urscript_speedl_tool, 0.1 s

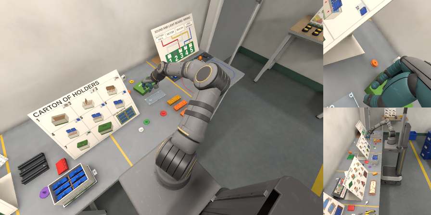R -88 647 584, -4 100 -7, -88 0 48, 6, tips 13 26 104, 13 53 105, 5 37 63. Base. Head -40 55. Camera 1550, 0 82 57, 100 0 0

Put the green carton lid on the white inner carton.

speedl(in_tool([-0.183, 0.183, 0.026, 0.00, -0.11, 0.47]), a=5)
rq_move(237)
set_thumb([0.000, 0.000, 0.000])
set_index([0.000, 0.000, 0.000])
set_middle([0.000, 0.000, 0.000])
set_base([0.000, 0.000, 0.00])
set_head([0.00, 0.00])
